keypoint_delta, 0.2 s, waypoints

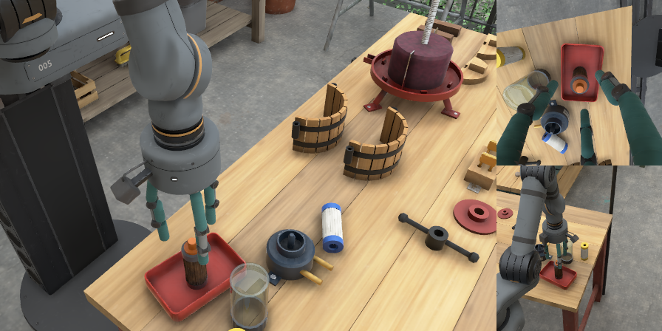R -85 579 464, 1 100 -1, -100 1 9, 74. Base. Camera 1465, 0 68 73, 100 0 0

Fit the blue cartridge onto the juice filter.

R516485506498501500498500500 B500500500
